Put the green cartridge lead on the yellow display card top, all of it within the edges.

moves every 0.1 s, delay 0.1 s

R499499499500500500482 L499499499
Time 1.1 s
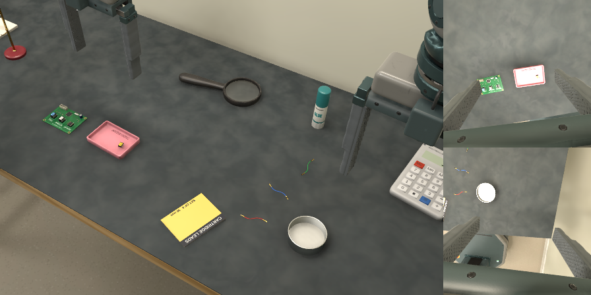C548 R555626349500600500582500443128e563571265 L448647440500600500582500443128e366591419

R497501507501499500500
R495505519503497499478
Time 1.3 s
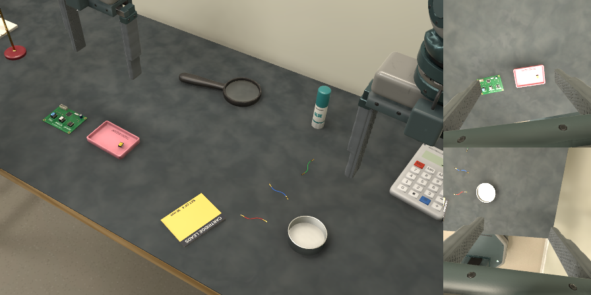C548 R555626349500600500582500443114e563571265 L448647440500600500582500443128e366591419

R492512535505494498500
R490518550507491497481
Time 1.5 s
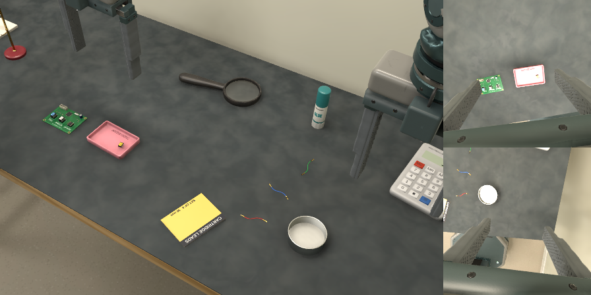C548 R554627351500600501583500444092e563571266 L448647440500600500582500443128e366591419

R488523558508490496500
R487527562509489496482
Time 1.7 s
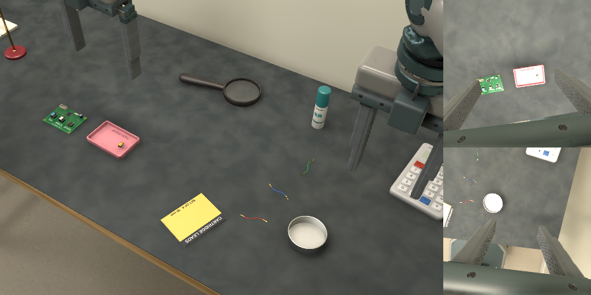C548 R553630360502600505586501448073e562572271 L448647440500600500582500443128e366591419

R486530562509489496500e489515544
R487533561509489496482
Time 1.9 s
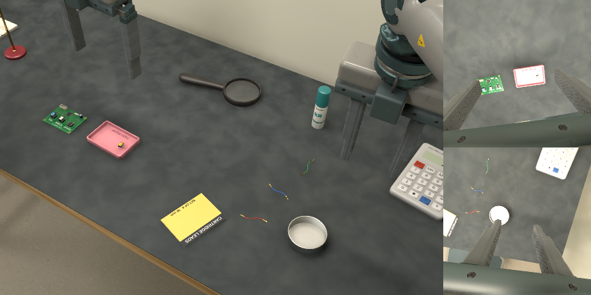C548 R551635370503600509589502454055e561574278 L448647440500600500582500443128e366591419

R487535559510489496500
R488538558510489496482
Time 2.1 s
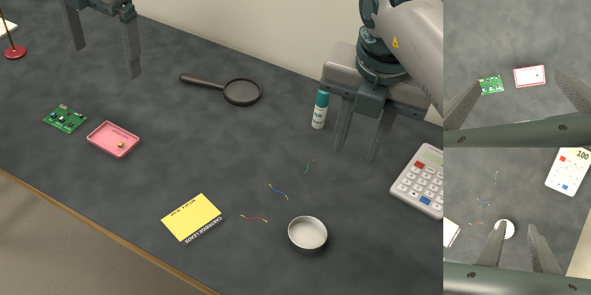C548 R549640380504599514591502459037e559576284 L448647440500600500582500443128e366591419

R488542555510489496500
R489544553510489496500
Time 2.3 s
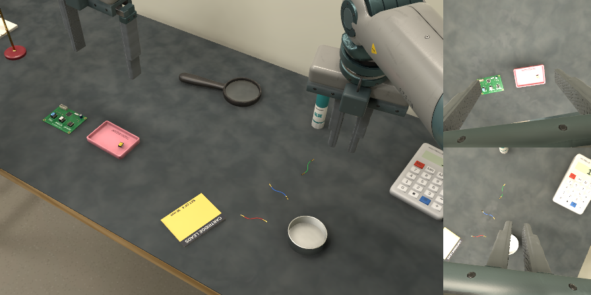C548 R547645387505598518593502463019e558580290 L448647440500600500582500443128e366591419

R489548549510489496500
R490551545510489496500
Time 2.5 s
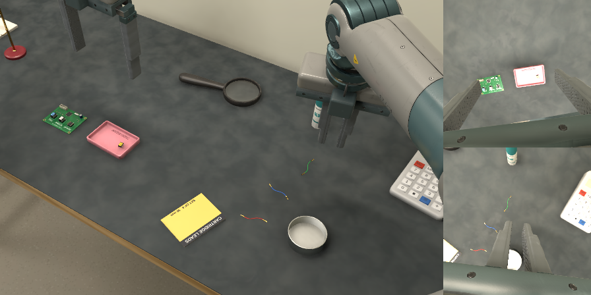C548 R545654398506597524596502471019e556584296 L448647440500600500582500443128e366591419

R492551538508491496500
R494548529506493497500e491531521
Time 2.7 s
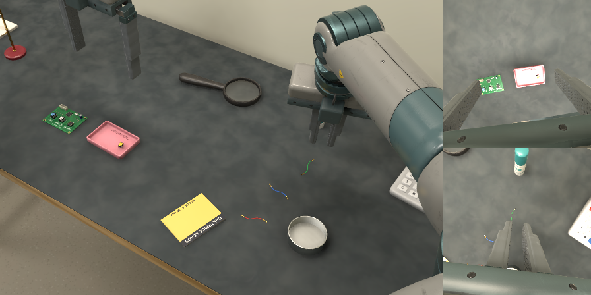C548 R544660403506596528597501475019e554590300 L448647440500600500582500443128e366591419

R496539520e492524516
R497529511
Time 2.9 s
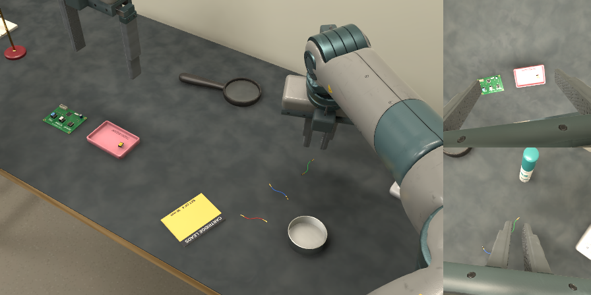C548 R542670410506595532598500480019e553595304 L448647440500600500582500443128e366591419

R499518505
hold
